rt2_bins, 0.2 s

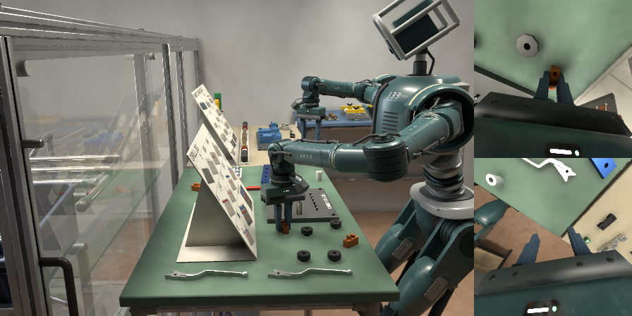R 300 -399 136, 0 -1 -100, 77 -64 1, 56. L 461 233 17, 0 0 -100, 95 33 0, 15. Base. Camera 546 1376 493, 3 -97 -24, -100 -2 -4

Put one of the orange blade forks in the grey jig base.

0 128 128 128 128 128 128 126 127 127 136 128 128 122 255 128 128 128
